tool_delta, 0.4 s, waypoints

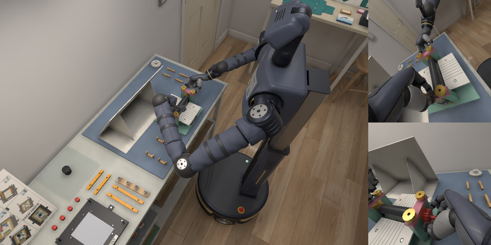R 73 1096 977, -38 64 -67, -87 0 49, 16, tips 11 27 123, 14 71 125, 6 45 63, -10 43 56, -22 42 51. L -28 1051 803, -1 100 1, -33 0 -94, 0, tips 14 -38 124, 18 -48 122, 6 -45 63, -10 -41 57, -22 -41 51. Base. Camera 1194, 3 82 57, 100 -4 0

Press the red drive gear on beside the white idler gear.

R500502500500500500485t507541480i509457479m500500500r500500500l501499501 L497500501500500500501t503483494i501506497m500500500r499498499l501500500 B500500500
